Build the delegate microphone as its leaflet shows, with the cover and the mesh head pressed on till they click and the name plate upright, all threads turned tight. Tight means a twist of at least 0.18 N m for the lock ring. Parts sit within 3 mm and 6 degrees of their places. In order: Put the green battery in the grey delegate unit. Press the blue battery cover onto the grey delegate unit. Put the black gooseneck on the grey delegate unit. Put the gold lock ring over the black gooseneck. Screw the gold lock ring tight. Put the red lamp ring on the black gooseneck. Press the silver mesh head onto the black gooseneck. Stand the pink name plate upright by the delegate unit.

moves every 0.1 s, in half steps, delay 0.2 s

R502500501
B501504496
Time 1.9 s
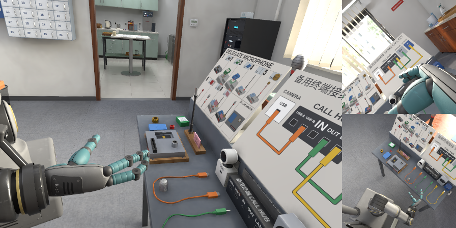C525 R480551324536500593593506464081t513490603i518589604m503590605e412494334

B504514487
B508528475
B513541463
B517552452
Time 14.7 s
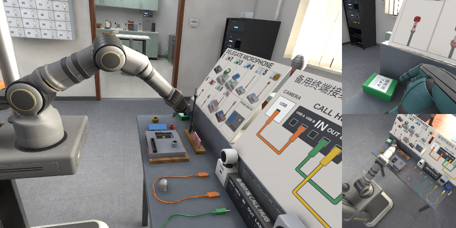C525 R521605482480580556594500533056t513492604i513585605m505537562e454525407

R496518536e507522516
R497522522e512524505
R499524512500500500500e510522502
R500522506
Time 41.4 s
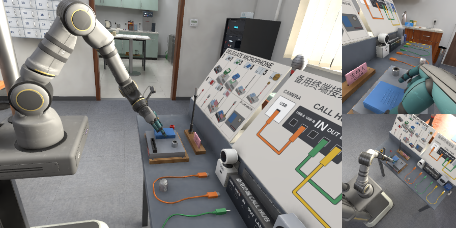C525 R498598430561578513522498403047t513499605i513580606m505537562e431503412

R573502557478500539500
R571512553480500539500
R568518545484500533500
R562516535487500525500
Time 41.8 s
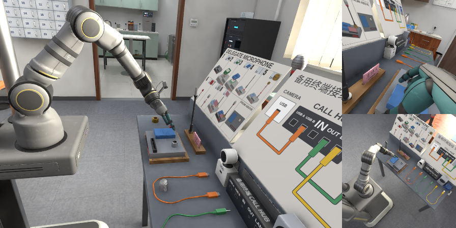C525 R509596439548588504523492403047t513499605i513580606m505537562e439511416

R547512524
R533508514
R518506507
hold
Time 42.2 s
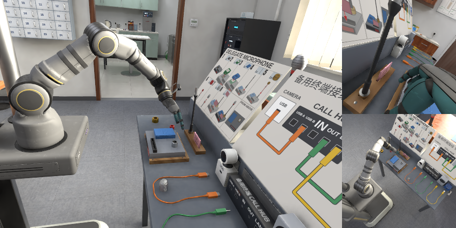C525 R517599444536593498523489403047t513499605i513580606m505537562e446520420

hold
hold
R502498498
hold
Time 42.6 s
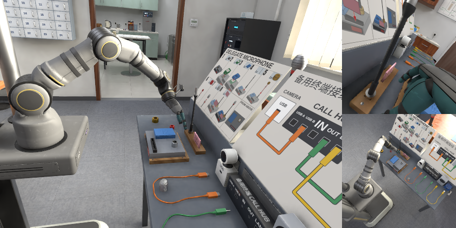C525 R519600445536593498524489404047t513499605i513580606m505537562e447521421

hold
Rt500499500i501501500m500500505
Rt500496500i503505500m499505522
Rt500493499i506507499m499526538
Rt500492499i506507499m501548536
Rm503548520
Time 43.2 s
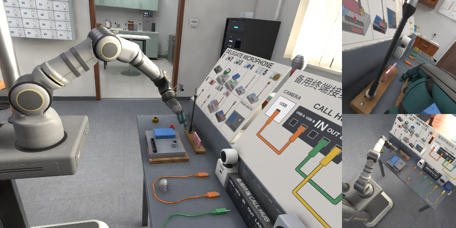C525 R519600445536593498524489404056t513495605i516586605m504541585e447521421

Rm500528504
Rm500512499
hold
Rt500502500i500499500m500499500
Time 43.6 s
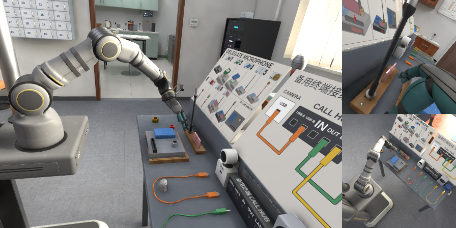C525 R519599445536593498524489404081t513490603i520588605m506587605e447521421

R502500500500500502500t500510501i500494500m500491500
R506502500t500515501i500489500m500487500
R510504502t500515501i500490500m500487501
R512504501t500513500i501490499m500487500
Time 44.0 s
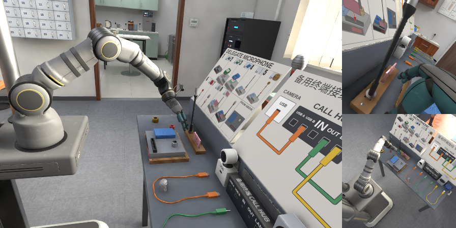C525 R519600445535594498524489404070t513498604i519581606m506580605e447521421

R514504501t500512500i500488500m500488500
R514504501t500512500i500488500m500488500
R514504501t500510500i500488500m500490500
R512504501t500506499i500497499m500497499
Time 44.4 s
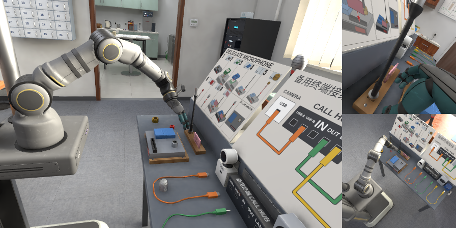C525 R521600445535594498524489404040t513514605i520567605m506565605e448523421

R512504501t500499500i500499500m500498500
R512504501t500499500i500499500
R514504501t501509498i500494499m499494499
R512504501t500502500i500498500m500498500
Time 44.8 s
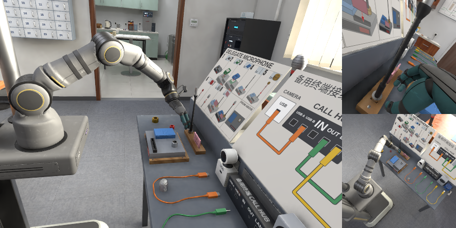C525 R523601446535594498524489404031t513518604i520562605m506560605e449525422

R512504501t500503500i500499500m500498500
R512504501t500510498i499495500m500495499
R512504501500498500500t500501500i500500501m500499500
R512504501t500496501m500502501
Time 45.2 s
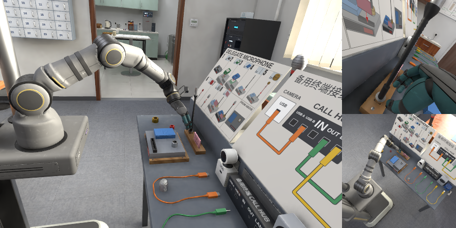C525 R524602446535594498524489404021t513524604i520558605m505556605e450527422

R512504501i501502500m500504501
R512502503
R512502503
R512504501
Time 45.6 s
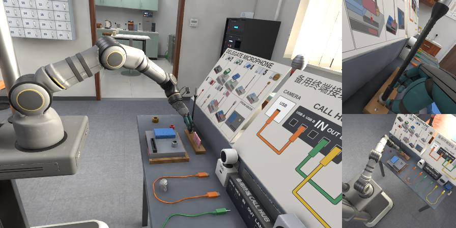C525 R526602447535594498525489404025t513521605i520558605m505558605e451528423

R512504501
R512504501
hold
hold
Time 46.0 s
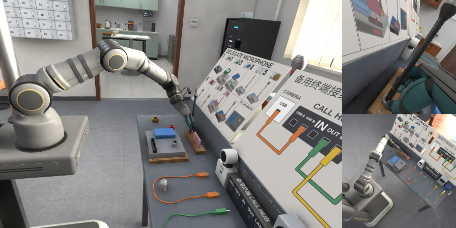C525 R528603447535594498525489404026t513520605i520558605m505559605e451530423

hold
hold
Rt500505500i500498500m500497500
Rt500507500i500496500m500495500
Rm500495500
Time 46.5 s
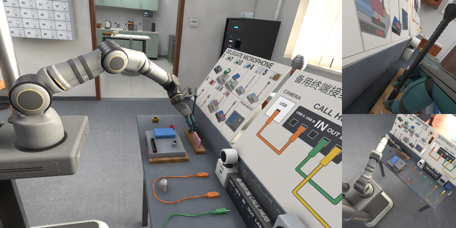C525 R529603447535594498525489404025t513521605i520558605m505558605e452531424

Rt500505500i500496500m500495500
Rt500505500i500496500m500495500
Rt500505500i500496500m500495500
Rt500505500i500496500m500495500
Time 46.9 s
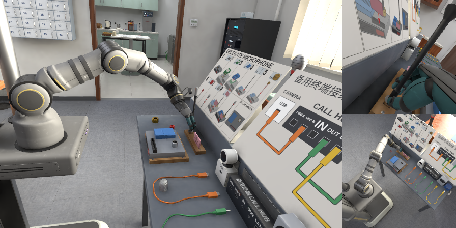C525 R529603447535594498525489404012t513528605i520553605m505552605e452531424

Rt499506500i500496500m500497500
Rt500502499i499500500m500499499
Rt500508497i499498499m500497498
Rt501512495i499495498m500494497
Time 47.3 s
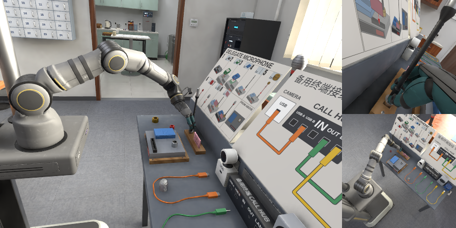C525 R529603447535594498525489404007t513530606i521551606m505549606e451531424

Rt501515494i499493498m499493497
R502496498
R502484498t501513495
R500466496m500493497
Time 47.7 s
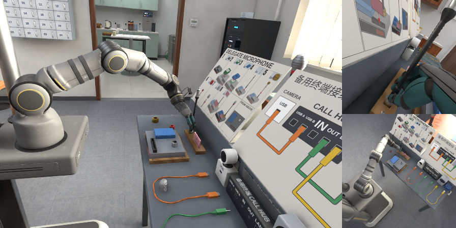C525 R529603447535594498525489404005t513533604i520551605m505549605e452531424

R493442486500502502500
R485426471
R467428438498506502500
R451440406498508502500
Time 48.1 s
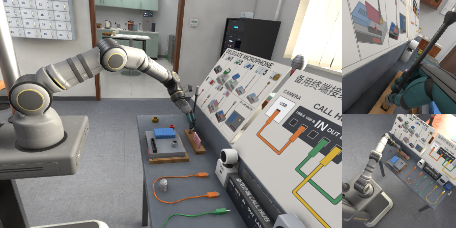C525 R528597446534594498524489404005t513533604i520550605m505549605e450527422

R436454383498510502500
R430462371500512502500
R428468369500512504500
R432474375498512504500
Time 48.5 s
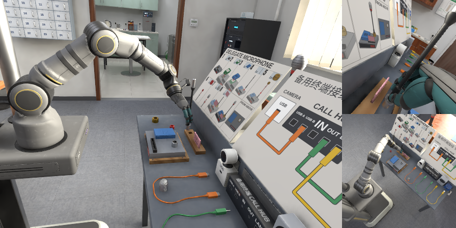C525 R520589432534594496521488403005t513533604i520550605m505549605e444513413

R443484395498510508500
R456494418498510508500
R471504445500508510500
R482510467
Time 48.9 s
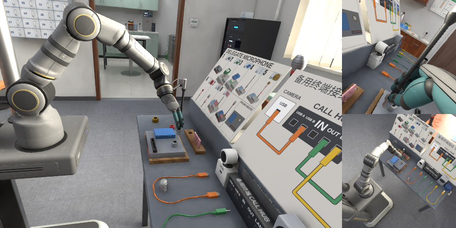C525 R511586415531595494516489402005t513533604i520550605m505549605e435504405

R491508482500502506500
hold
R500502496
R500500498500500502500
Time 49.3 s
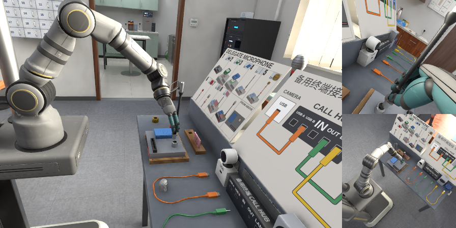C525 R509587411528596494514489402005t513533604i520550605m505549605e434503404

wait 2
Rt500511496i498493497
hold
R502500500498500498500
R502502502494500496500
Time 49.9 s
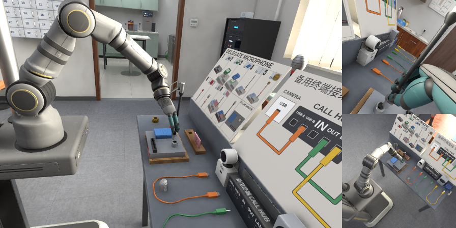C525 R509587411527596494514490402005t513532604i520550605m505549605e434503403

R504506504488500495500
R504506508484500493500
R504506508484500493500
R504506508486500493500
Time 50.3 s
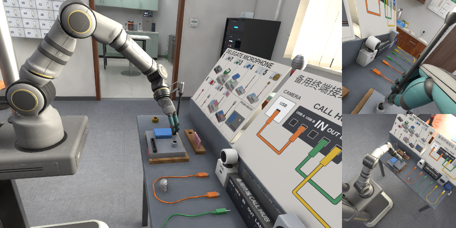C525 R509588411529595490514486402005t513532604i520550605m505549605e435504405

R502508504
R502510502
R500512500
R500512498
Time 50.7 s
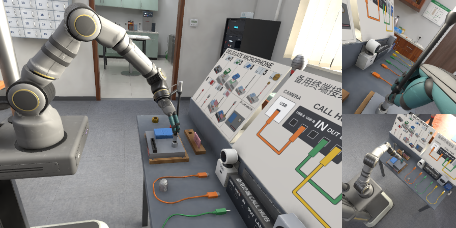C525 R509589412532593484513479403005t513532604i520550605m505549605e437506407

R500514498
R500516498
R500516498
R500516500
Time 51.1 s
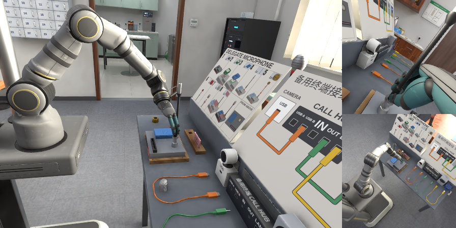C525 R509591412532593483513478403005t513532604i520550605m505549605e438507407

R500514500
R500514500
R500514500
R500514498
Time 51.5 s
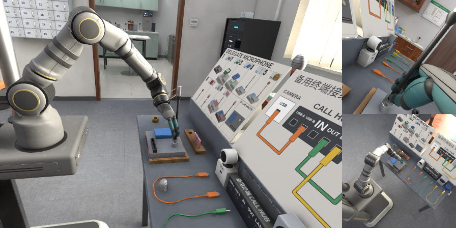C525 R509593412532593483513478403005t513532604i520550605m505549605e439508408

hold
R500506498
hold
hold
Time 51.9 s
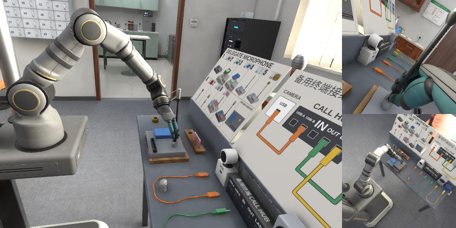C525 R509595412532593483513478403005t513532604i520550605m505549605e440508408

R500498500
hold
hold
hold
hold
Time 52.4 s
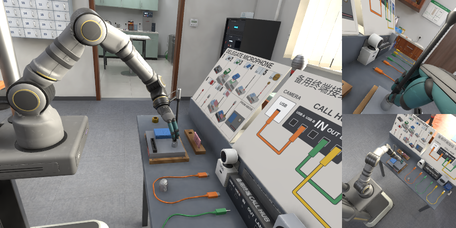C525 R509595412532593483513478403005t513532604i520550605m505549605e440508408

hold
Rt499507498i499495499m500495498
Rt500502500i500499500m500499500
Rt500499500i500501500m500501500
Rt500499500i500501500m500502500
Rt500498500i500502500m500502500
